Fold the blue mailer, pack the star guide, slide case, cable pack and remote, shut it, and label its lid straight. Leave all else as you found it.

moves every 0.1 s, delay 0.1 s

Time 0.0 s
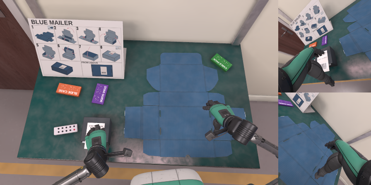C566 R569727320499600501477499597096t515488623i521606624m504606625r487607622l472604602e642725269 L462736298499600500524500403096t515512623i521394624m504394625r487393622l472396602e399718233

hold
R500497499 L500497499
R500491498e500494500 L500491499e501498502
R501483498501500500500e500487498 L501483498501500500500e503495502
R501476498e500481497 L501476498e504488501
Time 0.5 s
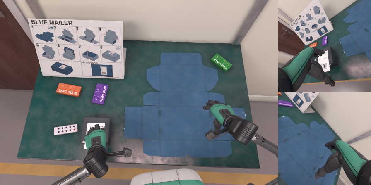C566 R569726320499600501477499597096t515488623i521606624m504606625r487607622l472604602e642724270 L462735298499600500524500403096t515512623i521394624m504394625r487393622l472396602e399718233

R501473497e498479499 L501472497501500501500e505484500
R500472498e497477500 L500471499e505481499
R500473500500500500500e498475497 L500473500e505479497
R499476500e500474494 L500477500e504478494
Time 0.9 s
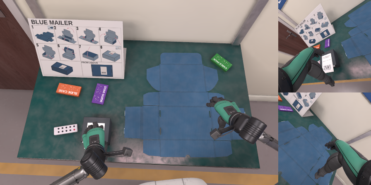C566 R569713319499600502477498597096t515488623i521606624m504606625r487607622l472604602e641716269 L462722298499600501524501403096t515512623i521394624m504394625r487393622l472396602e401712234

R499477500e500475494 L500477500e504478494
R500477500e500475494 L500477500e504478494
R500476500e499476496 L500476500e504479495
R500479500e499478496 L500479501e504481495
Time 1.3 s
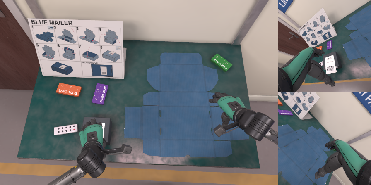C566 R569704319499600502476498597096t515488623i521606624m504606625r487607622l472604602e640705267 L462713298499600501524501403096t515512623i521394624m504394625r487393622l472396602e403702232

R500479500e498479496 L499478501e504481496
R500479501e499480496 L500479501e504481495
R500479501e498479497 L500479500e504481495
R500480500e498480497 L500480500e504482496
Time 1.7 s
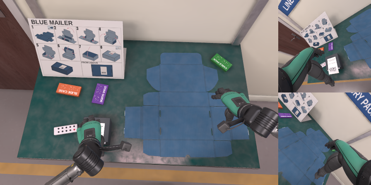C566 R569694319499600502476498597096t515488623i521606624m504606625r487607622l472604602e639696266 L462703298499600501524501403096t515512623i521394624m504394625r487393622l472396602e405694230

R500482500e498483498 L500482500e505485497
R499482501e497484499 L500482501e505486498
R499484502499500500500e497484498 L499484502499500500500e506488498
R500489501e498486496 L499489501e505491498
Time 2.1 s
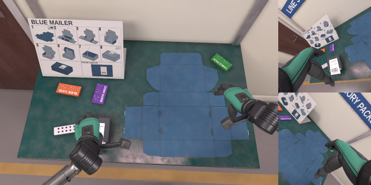C566 R569688320499600502477498597096t515488623i521606624m504606625r487607622l472604602e638689265 L462697298499600501524501403096t515512623i521394624m504394625r487393622l472396602e406688229

R500496501e499494498 L500496501e505499500
Re499501500
hold
hold
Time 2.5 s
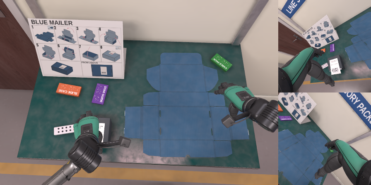C566 R569686320499600501476499597096t515488623i521606624m504606625r487607622l472604602e638686264 L462695298499600500524500403096t515512623i521394624m504394625r487393622l472396602e408687228

hold
hold
B500496492
B501487476
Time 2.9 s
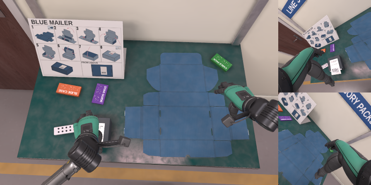C566 R569685320499600501476499597096t515488623i521606624m504606625r487607622l472604602e638686265 L462694299499600500524500403096t515512623i521394624m504394625r487393622l472396602e408687229

B502476457
B502468444
B501465438
B501466440
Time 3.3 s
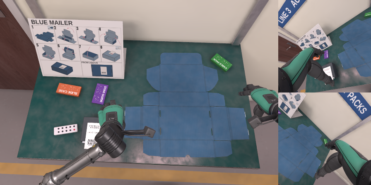C566 R594686317500600501489499599096t515488623i521606624m504606625r487607622l472604602e652686256 L485694309500600500512500401096t515512623i521394624m504394625r487393622l472396602e420687243

B501472449
B501482465
hold
hold
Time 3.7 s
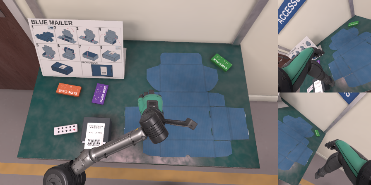C566 R619686311499600501501499600096t515488623i521606624m504606625r487607622l472604602e671686240 L510694316499600500499500400096t515512623i521394624m504394625r487393622l472396602e440686261

hold
hold
hold
hold
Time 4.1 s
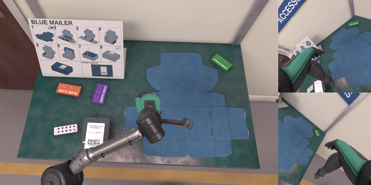C566 R618685310500600501501499600096t515488623i521606624m504606625r487607622l472604602e671686240 L509694316500600500499500400096t515512623i521394624m504394625r487393622l472396602e440687262

hold
hold
hold
Rm500498500
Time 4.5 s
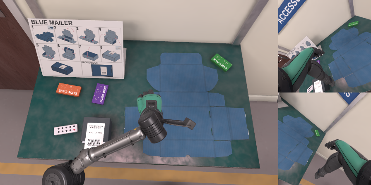C566 R619685310500600501501499600096t515488623i521606624m504606625r487607622l472604602e671686239 L509694316499600500499500400096t515512623i521394624m504394625r487393622l472396602e440687262

Ri498500500m500481499r500489501l500498501
Ri496500500m500456485r500458494l502476507
Ri495500500m502444462r502436467l506446496
Rm502457456r503448447l507438468
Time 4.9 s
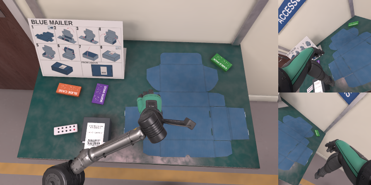C566 R619685310500600501501499600093t515488623i519606624m504586623r487592623l472599605e671686239 L509694316499600500499500400096t515512623i521394624m504394625r487393622l472396602e440687262

Ri498500500m502481467r502475453l504461454
Rr501496475l501488464
Rm500499493r500500493l500500483
Ri500499500m500500496r500500497l501500495 L500500500
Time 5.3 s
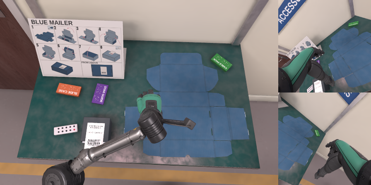C566 R619685310500600501501499600072t515488623i516605624m506544578r490540568l478539564e671686239 L509694316499600500499500400096t515512623i521394624m504394625r487393622l472396602e440686262

R492506499t500506501i499494501l501500497 L504509503500506500500
R481517496501499500500t500511501i499489501l501500498 L510523507500516500500
R469528494t500512501i500486499 L514535511500524500500
R463534494501499500500t500511499i500486493 L516540512500528500500
